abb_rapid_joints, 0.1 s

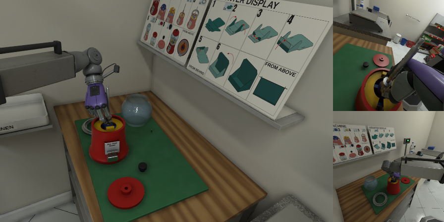R joints -3 87 203 -32 -106 145, 699 -78 178, 21 -17 -96, -77 -64 -6, 18, tips 15 29 122, 24 62 122, 6 63 123, -8 28 64, -17 31 57. Torso joints 706. Base. Camera 203 -587 646, 76 40 -51, 53 -84 12
MoveAbsJ [-3.2,87.3,203.0,-31.7,-106.3,145.0], vmax, fine, tool0;
g_MoveTo 18.0;
Set_thumb [15.1,29.4,122.0];
Set_index [23.7,62.0,122.4];
Set_middle [6.4,62.8,122.7];
Set_ring [-8.2,28.2,64.2];
Set_little [-17.3,31.0,56.5];
Set_torso [706.1];
Set_base [0.0,0.0,0.0];

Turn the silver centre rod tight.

MoveAbsJ [-2.4,87.5,222.3,-28.1,-111.3,153.2], vmax, fine, tool0;
g_MoveTo 3.3;
Set_thumb [16.3,44.7,116.9];
Set_index [22.5,55.9,120.7];
Set_middle [5.9,55.6,119.7];
Set_ring [-8.6,28.2,62.9];
Set_little [-16.7,31.1,57.1];
Set_base [-0.2,-0.1,0.0];
